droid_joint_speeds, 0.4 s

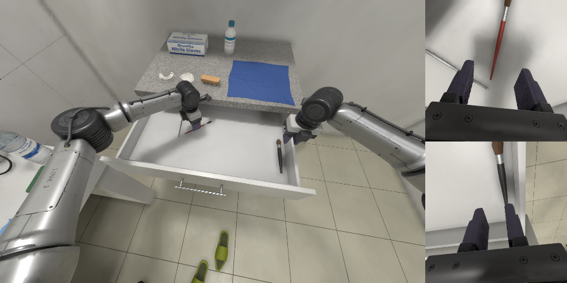R joints 88 43 -87 97 88 -92 52, 552 -227 152, 0 0 -100, 2 -100 0, 27. L joints 83 29 -94 74 86 -82 -3, 627 179 62, 0 0 -100, -75 -66 0, 60. Torso joints 199. Camera 226 12 604, 50 9 -86, 18 -98 0

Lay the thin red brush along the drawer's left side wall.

[0.00, 0.01, 0.00, 0.00, 0.00, 0.00, -0.01, 0.72, -0.05, -0.12, 0.00, -0.17, -0.01, 0.03, -0.05, 0.73, 0.000]
